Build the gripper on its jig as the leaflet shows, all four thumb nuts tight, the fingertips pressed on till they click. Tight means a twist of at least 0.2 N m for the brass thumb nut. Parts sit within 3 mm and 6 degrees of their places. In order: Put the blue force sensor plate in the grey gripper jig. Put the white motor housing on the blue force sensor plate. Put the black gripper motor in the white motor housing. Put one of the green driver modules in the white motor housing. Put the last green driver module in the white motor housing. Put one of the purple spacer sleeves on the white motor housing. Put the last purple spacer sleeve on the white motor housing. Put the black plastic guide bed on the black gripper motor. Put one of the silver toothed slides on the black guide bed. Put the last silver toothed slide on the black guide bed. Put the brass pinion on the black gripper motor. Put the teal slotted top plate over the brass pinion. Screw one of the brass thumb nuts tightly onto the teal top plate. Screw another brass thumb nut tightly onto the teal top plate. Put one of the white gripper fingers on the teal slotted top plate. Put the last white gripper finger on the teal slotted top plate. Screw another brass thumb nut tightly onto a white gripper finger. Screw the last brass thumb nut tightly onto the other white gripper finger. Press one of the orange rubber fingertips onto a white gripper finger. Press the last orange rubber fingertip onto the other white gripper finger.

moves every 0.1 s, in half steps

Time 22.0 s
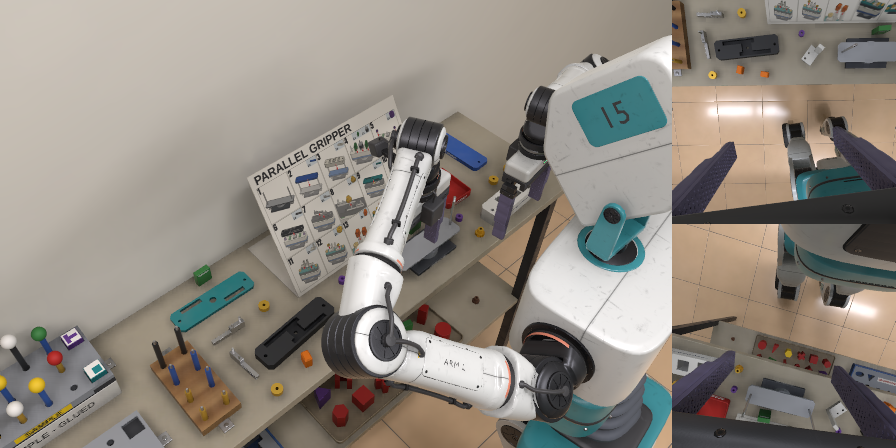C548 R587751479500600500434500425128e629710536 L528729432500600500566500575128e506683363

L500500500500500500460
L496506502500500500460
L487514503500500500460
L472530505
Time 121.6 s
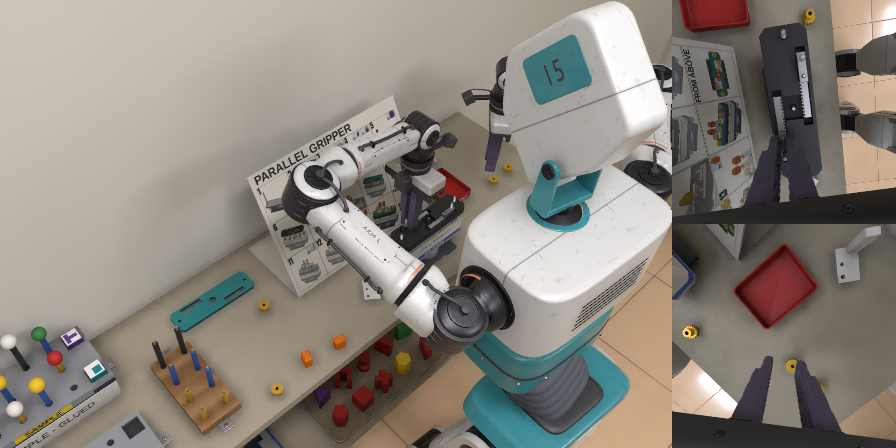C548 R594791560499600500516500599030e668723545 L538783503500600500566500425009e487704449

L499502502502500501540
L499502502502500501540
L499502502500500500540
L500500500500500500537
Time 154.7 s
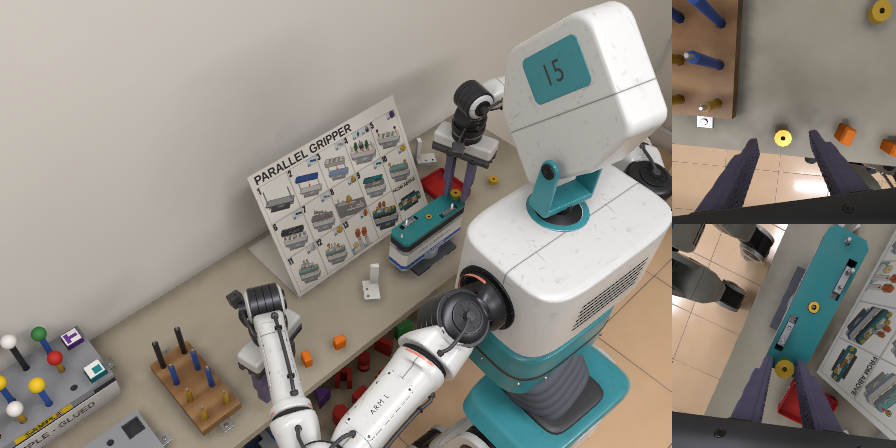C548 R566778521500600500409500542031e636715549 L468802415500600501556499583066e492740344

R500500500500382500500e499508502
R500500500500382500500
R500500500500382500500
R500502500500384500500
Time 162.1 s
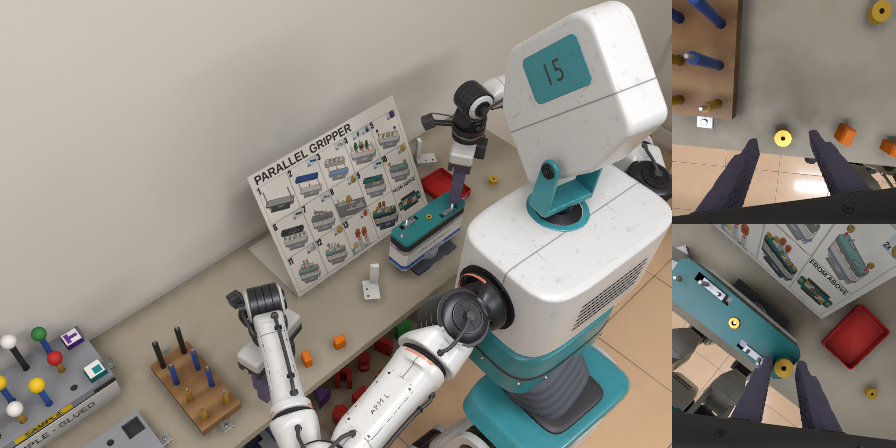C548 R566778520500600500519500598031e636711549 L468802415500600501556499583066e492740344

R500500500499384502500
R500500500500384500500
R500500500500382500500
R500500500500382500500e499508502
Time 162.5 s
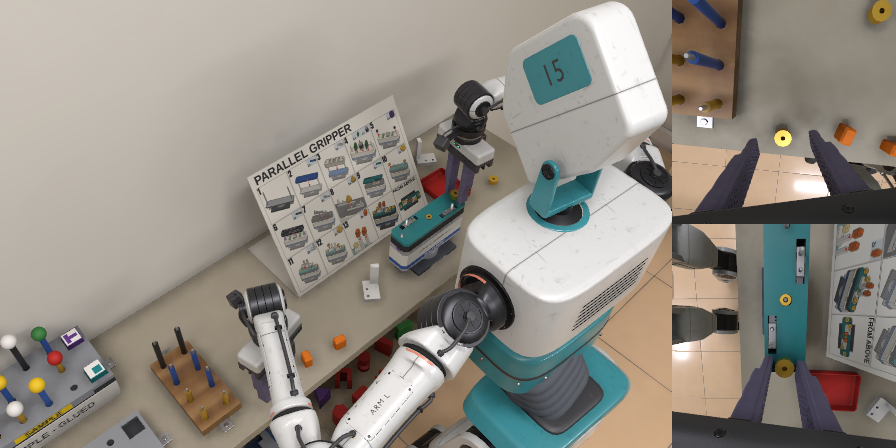C548 R566778520500600500436500577031e636714549 L468802415500600501556499583066e492740344

R500500500500382500500
R500500500500382500500
R500500500500384500500
R500500500500384500500e499510502
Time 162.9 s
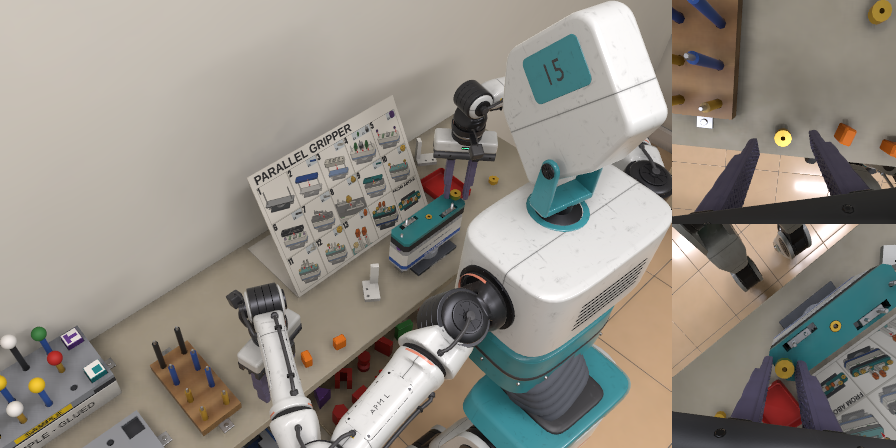C548 R566778520500600499400500499031e635717550 L468802415500600501556499583066e492740344

R500500500500382500500
R500500500500382500500
R500500500502382501500e497508501
R500500500502382501500
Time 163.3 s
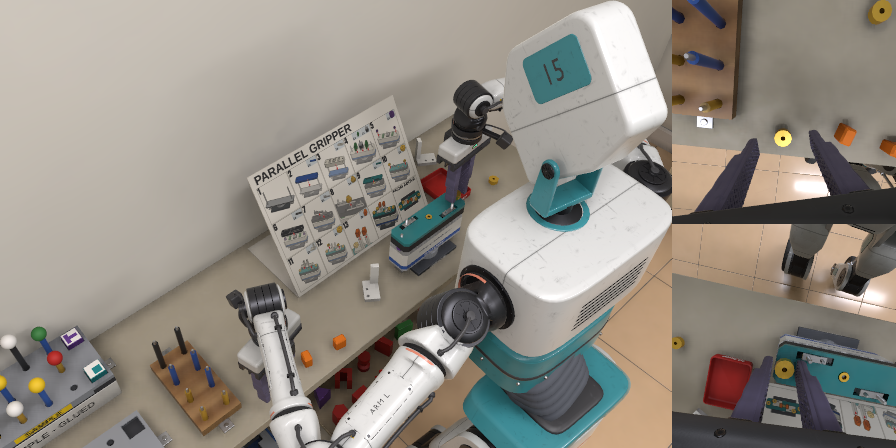C548 R566778520500600500438500422031e635719550 L468802415500600501556499583066e492740344

R500500500500384500500
R500502500500384500500e500504500
R500500500500410500500
R500498500500456500500
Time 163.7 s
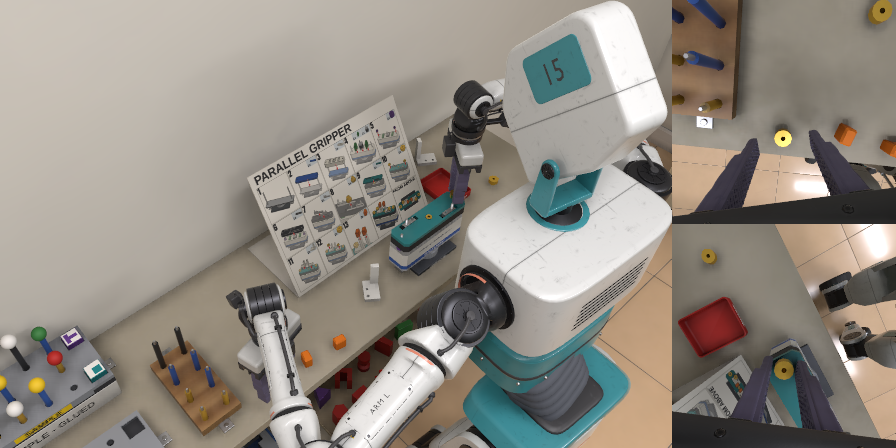C548 R566778520500600499517499401031e635720550 L468802415500600501556499583066e492740344

R500500500500488500500
hold
R500500500
hold
R500500500500500500469
hold
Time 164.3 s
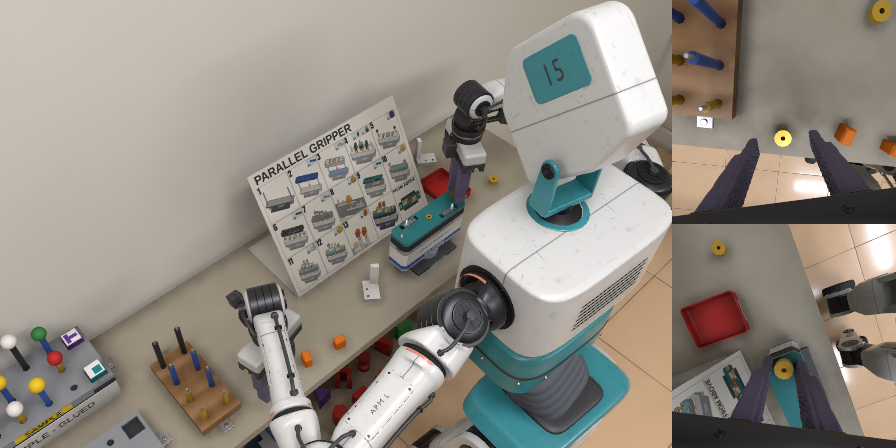C548 R566778521500600499519500402031e635720550 L468802415500600501556499583066e492740344

hold
hold
hold
hold
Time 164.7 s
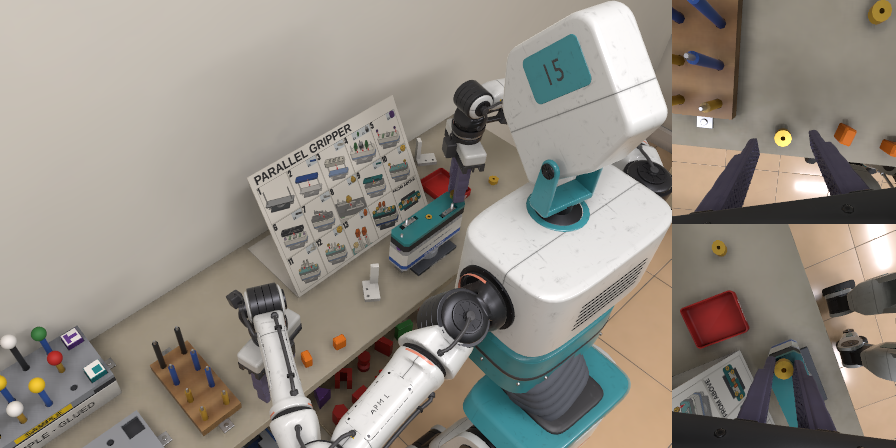C548 R566779521500600499519499402024e635720550 L468802415500600501556499583066e492740344

R500500500500508500500
R500500500500550500500
R500500500500594500500
R500500500500614500500
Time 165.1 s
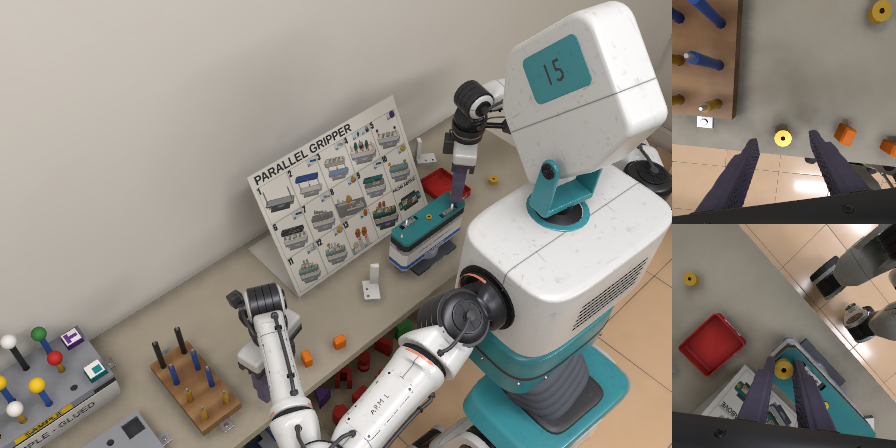C548 R566779520500600500472499404024e635720550 L468802415500600501556499583066e492740344

R500500500500616500500
R499500502500618500500e501486498
R499500502500618500500
R499500502500618500500
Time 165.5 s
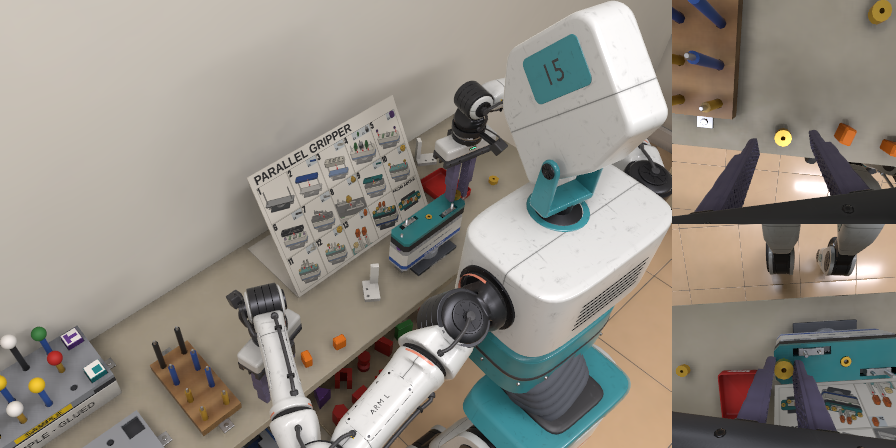C548 R566779520499600500408499461024e635718550 L468802415500600501556499583066e492740344

R501500503498618499500
R501500503498618499500e504484497
R501500503500618500500
R501500503501618498500
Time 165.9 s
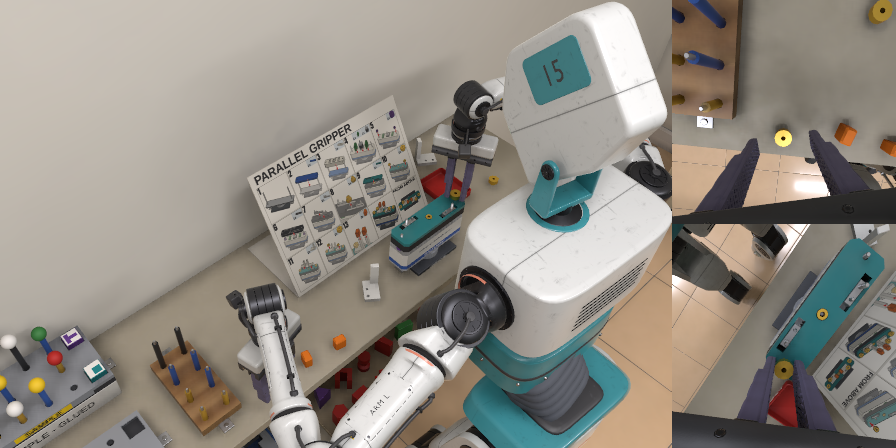C548 R565779520499600499412500547024e635715549 L468802415500600501556499583066e492740344

R503500504501618498500
R504500502501616498500
R504498502499616497500e504480497
R504498502499618497500
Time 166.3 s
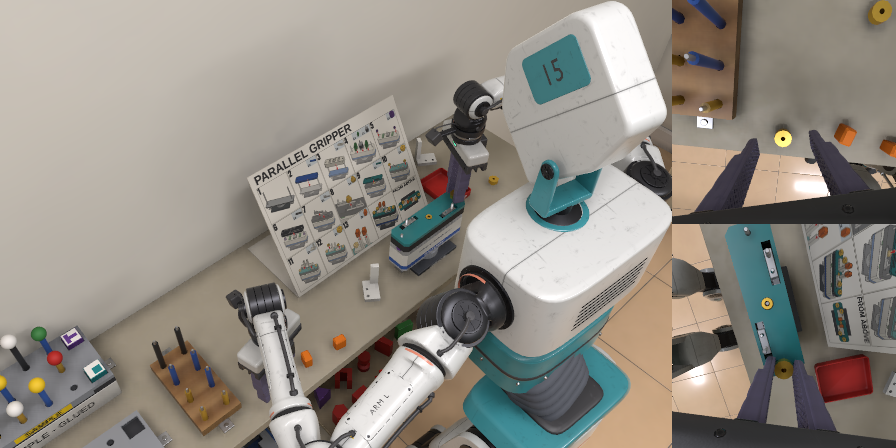C548 R565779520499600499480500598024e636712549 L468802415500600501556499583066e492740344

R504498502499618497500
R504498500499618497500
R504498500498618499500
R504498500498618499500e503482495
